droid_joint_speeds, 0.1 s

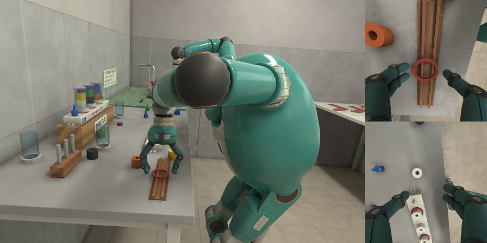R joints 80 127 -63 132 -69 76 37, 300 -419 153, 0 0 -100, -99 16 0, 68, tips 0 -43 146, 12 42 147, -12 41 147. L joints 95 77 -83 137 -96 76 -100, 346 201 32, 0 0 -100, -100 4 0, 68, tips 0 43 145, 12 -42 147, -12 -42 147. Torso joints 432. Base. Camera 329 873 386, -6 -96 -28, -100 4 7

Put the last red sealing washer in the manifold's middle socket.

[0.00, 0.00, 0.00, -0.01, 0.00, 0.00, -0.01, 0.46, 0.000, 0.000, 0.000, 0.000, 0.000, 0.000, 0.000, 0.000, 0.000, -0.04, -0.04, -0.02, -0.02, -0.07, -0.02, 0.02, 0.54, 0.000, -0.012, 0.000, 0.000, 0.013, 0.000, 0.000, 0.012, 0.000, 0.000, 0.000, 0.000, 0.00]
